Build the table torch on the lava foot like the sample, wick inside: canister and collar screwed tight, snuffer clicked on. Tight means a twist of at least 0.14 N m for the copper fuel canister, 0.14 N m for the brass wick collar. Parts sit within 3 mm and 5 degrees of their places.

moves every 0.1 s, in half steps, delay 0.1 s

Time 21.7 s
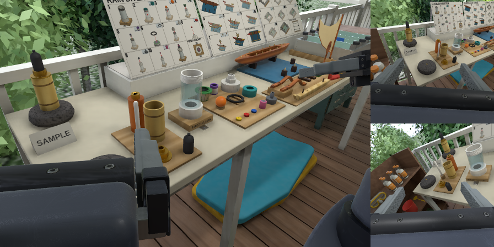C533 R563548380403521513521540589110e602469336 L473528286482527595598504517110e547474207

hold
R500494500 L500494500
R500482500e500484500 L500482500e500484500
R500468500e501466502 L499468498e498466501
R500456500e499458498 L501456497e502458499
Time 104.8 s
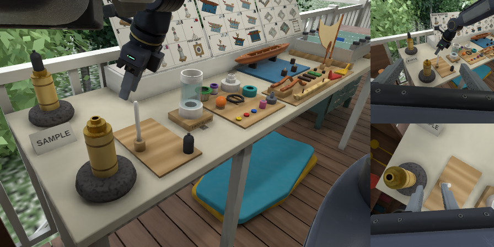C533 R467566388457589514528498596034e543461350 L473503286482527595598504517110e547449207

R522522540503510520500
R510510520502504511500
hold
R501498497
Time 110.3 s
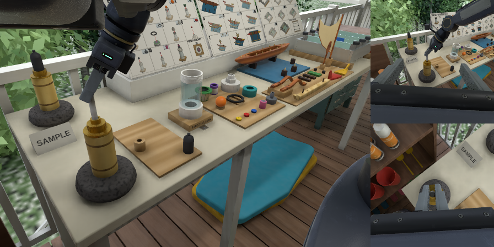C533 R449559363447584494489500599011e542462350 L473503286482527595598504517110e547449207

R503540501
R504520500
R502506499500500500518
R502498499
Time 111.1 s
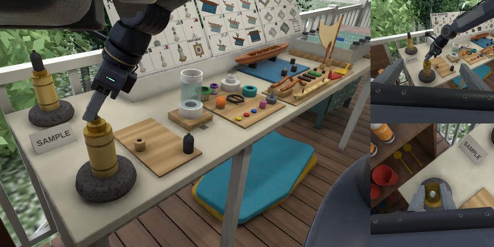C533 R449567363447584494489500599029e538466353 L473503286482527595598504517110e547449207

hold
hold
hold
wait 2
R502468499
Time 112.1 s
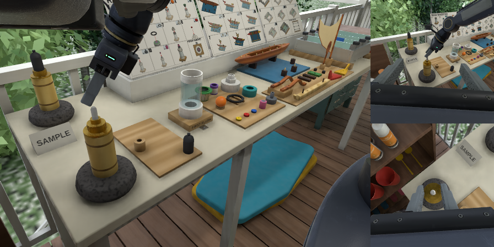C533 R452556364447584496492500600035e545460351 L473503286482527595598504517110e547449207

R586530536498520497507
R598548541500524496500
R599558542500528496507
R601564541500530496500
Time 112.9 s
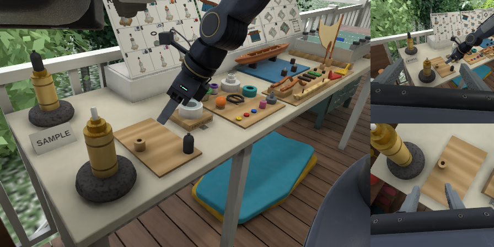C533 R492580382452586516532501595049e557460363 L473503286482527595598504517110e547449207

R587568538500526500505
R570558530500520500500
R546542521500512500500e508530540
R525522510
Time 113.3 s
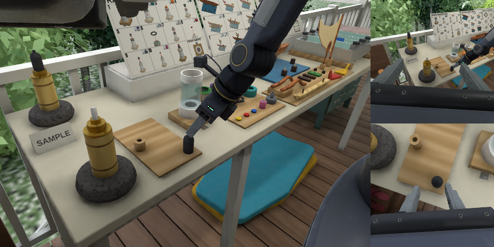C533 R507592388455586523546501589049e561468375 L473503287482527595598504517110e547449207

R508506502500502500504
R502500499501500502497
hold
R502498499500500500500
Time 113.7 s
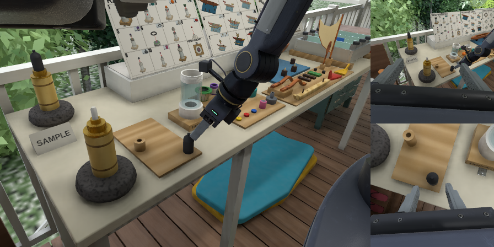C533 R508593389454586523546501589051e561469377 L473503286482527595598504517110e547449207

hold
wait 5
R501500497
hold
hold
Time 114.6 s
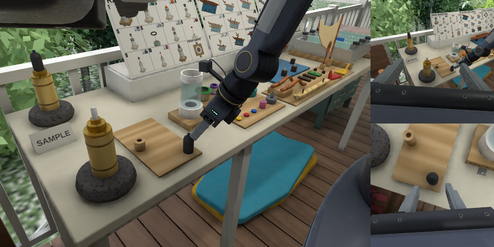C533 R507593389455586523547501589051e561469376 L473503286482527595598504517110e547449207

hold
R490520506
R478544514
R471558518
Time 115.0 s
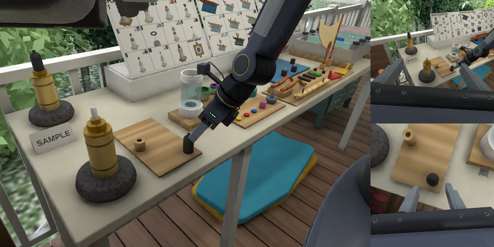C533 R505598390455586523546501589051e558474379 L473503286482527595598504517110e547449207

R470558516
R477546512
R485530507
R494512501
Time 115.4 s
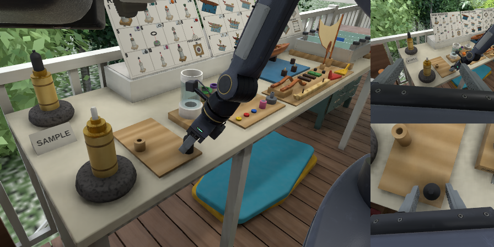C533 R500608393455586523547501588051e553482383 L473503287482527595598504517110e547449207

hold
hold
R500498500500500500460
R500498500500500500460
R502498499502500499460
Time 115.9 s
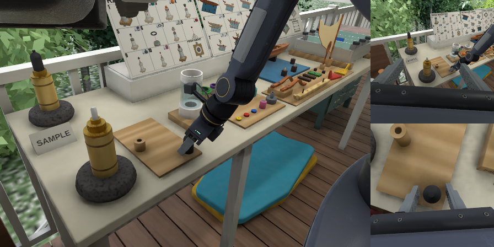C533 R499609393455586523547501589051e551484384 L473503286482527595598504517110e547449207

hold
R502500499500500500500
R502500499500500500460
hold
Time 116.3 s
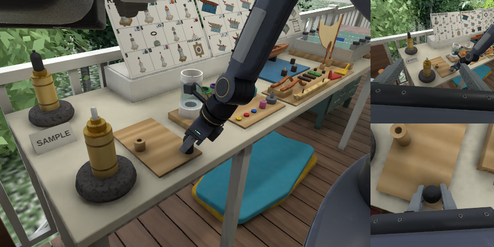C533 R499609393455586523546500589029e551484384 L473503286482527595598504517110e547449207

hold
hold
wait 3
R502468499
R499436498
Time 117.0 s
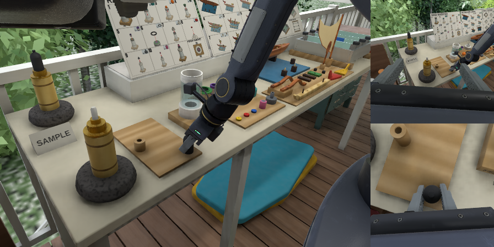C533 R499608393455586523546500589029e551484383 L473503287482527595598504517110e547449207

R485412488500494500500
R468402478499488498500
R452404468499486498500
R438408463500484500500
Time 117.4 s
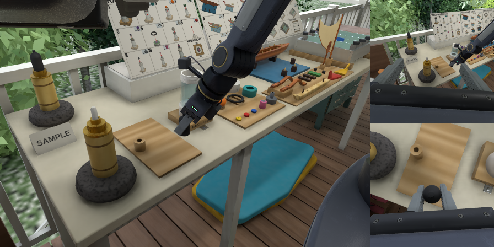C533 R495589390454586521541500591029e554470373 L473503286482527595598504517110e547449207

R433418459500484500500
R426420456500482500500
R423424451500482500500e482474429
R423432451500482500500
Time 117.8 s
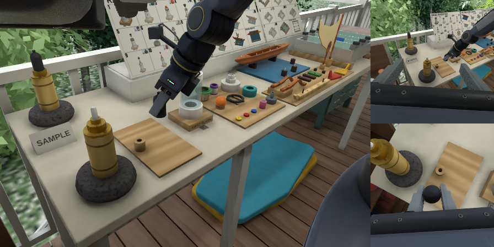C533 R477570380452587514528500596029e549458351 L473503286482527595598504517110e547449207

R420436450500482500500
R419442452501482502500
R417450450501484502500
R419462452501486502500
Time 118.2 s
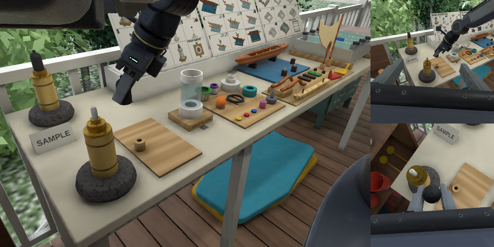C533 R461559371451587508516500599029e546457343 L473503286482527595598504517110e547449207

R438488461501490502500
R463508474499494503500
R484510489
R497502499
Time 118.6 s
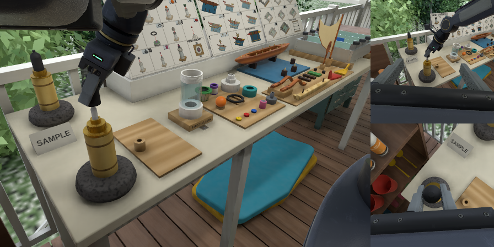C533 R449557364450586505510500599029e538460338 L473503286482527595598504517110e547449207

R503498501500500500500
hold
hold
hold
hold
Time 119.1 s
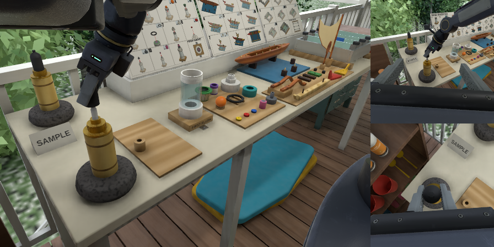C533 R449557364450586505510500599029e538460338 L473503286482527595598504517110e548449207

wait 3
R504502502
R506506501
R504508500
R503508501
R503508501
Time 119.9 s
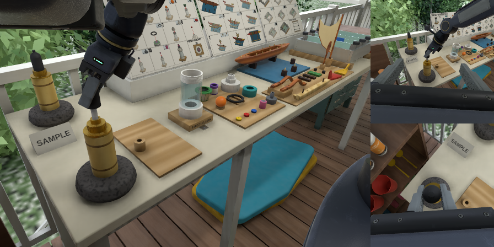C533 R449559364450586505510500599029e538461339 L473503286482527595598504517110e547449207

R502508499
R502508499
R503508501
R503508501
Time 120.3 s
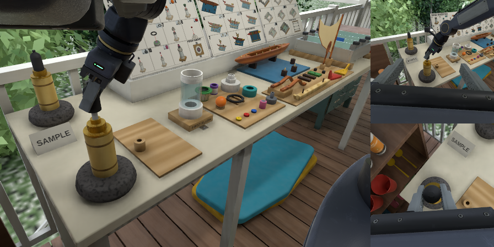C533 R449561364450586505510500599029e537462339 L473503286482527595598504517110e548449207

R503508501
R503510501
R502510499
R502508499
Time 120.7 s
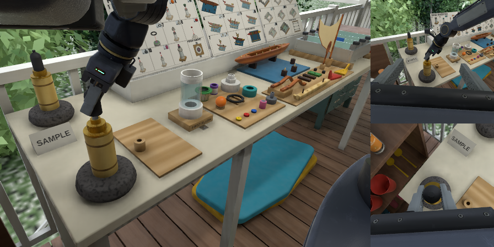C533 R449563364450586505510500599029e536462340 L473503286482527595598504517110e548449207

R502508499
R502508499
R503510501
R503508501
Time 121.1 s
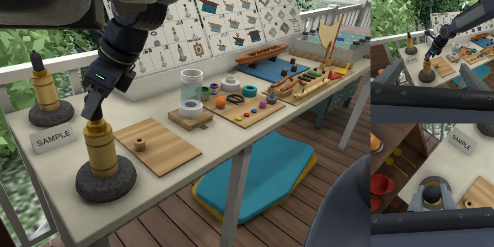C533 R449566364450586505510500599029e535464341 L473503286482527595598504517110e548449207

R503508501
R503508501
R503510501
R503510501
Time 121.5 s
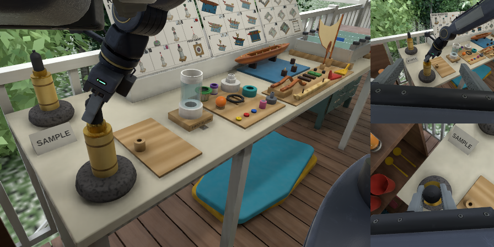C533 R449568364449586505510500599029e534465342 L473503286482527595598504517110e548449207

R504512500
R503512501
R503498501
hold
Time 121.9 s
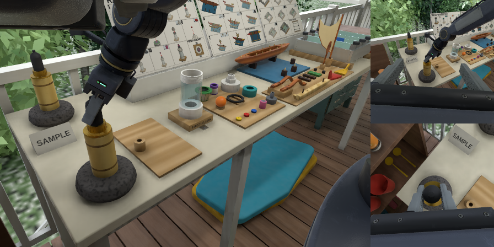C533 R449568364449586505510500599029e534465342 L473503286482527595598504517110e547449207

hold
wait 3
R503500501500500500517
hold
hold
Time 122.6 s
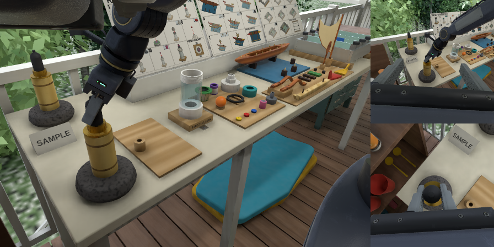C533 R449568364449586505510500599029e534465342 L473503286482527595598504517110e548449207

hold
hold
hold
R506492499500500500510
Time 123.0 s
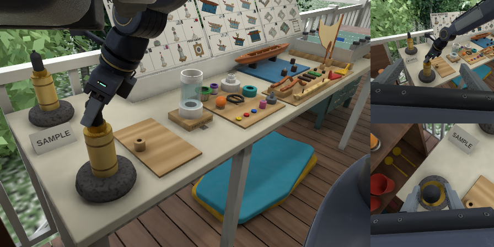C533 R449568364450586505510500599046e534465342 L473503286482527595598504517110e547449207

R515472498
R527450498500500500519
R536432497
R540424496500500500510
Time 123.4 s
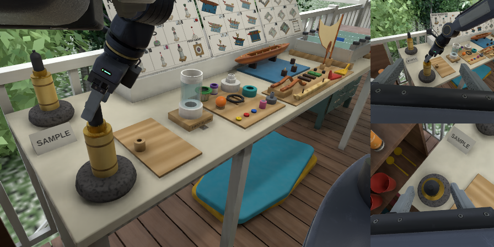C533 R453561364450586505510500599075e538461340 L473503286482527595598504517110e548449207

R540420496
R540424496
R533440496
R524456497
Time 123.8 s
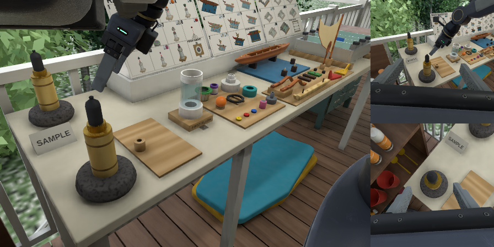C533 R461545363449586505510500599080e550452336 L473503286482527595598504517110e547449207

R513476499
hold
hold
R503500501
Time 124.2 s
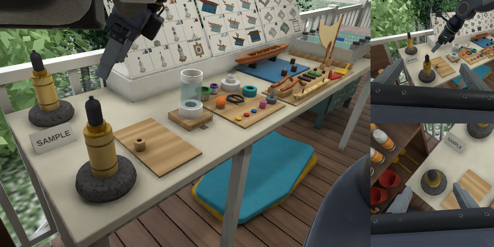C533 R463541363450586505510500599080e555449335 L473503286482527595598504517110e547449207

hold
hold
hold
hold
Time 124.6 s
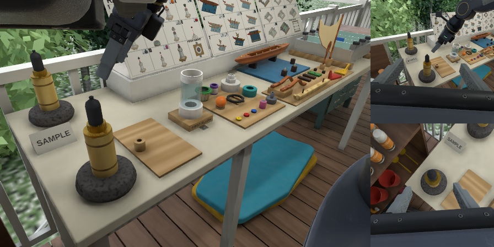C533 R463541363450586505510500599080e555449335 L473503286482527595598504517110e547449207

hold
hold
hold
hold
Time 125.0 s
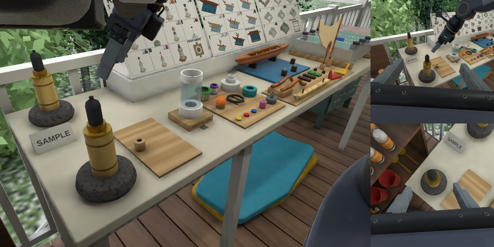C533 R463541363450586505510500599080e555449335 L473503286482527595598504517110e547449207

done
